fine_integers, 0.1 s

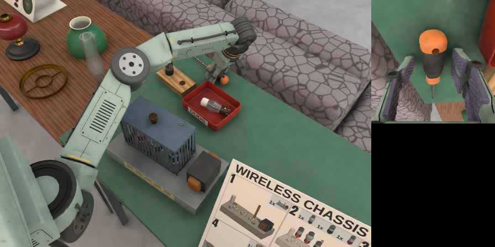R 871 259 24, -2 34 -94, -100 -5 0, 58. Base. Camera 324 -357 833, 32 49 -81, 83 -56 -2
87053,25862,2368,-20855,19812,3686,5821,0,0,0

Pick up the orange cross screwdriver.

87037,25854,2385,-20853,19812,3673,1821,-9,10,0
